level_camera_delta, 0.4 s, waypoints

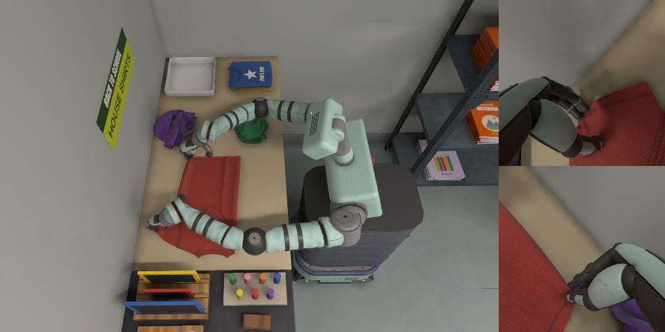R -278 1298 827, -6 100 0, -100 -6 -1, 0, tips 13 31 105, 18 41 105, 4 40 104. L -362 1313 521, 0 100 1, 100 0 0, 35, tips 12 -16 104, 18 -63 105, 3 -64 105. Base. Camera 2129, -1 86 52, 100 1 0

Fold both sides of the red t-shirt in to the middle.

Rt504534482i496477487m500492495 L500504500t499501500m500500500
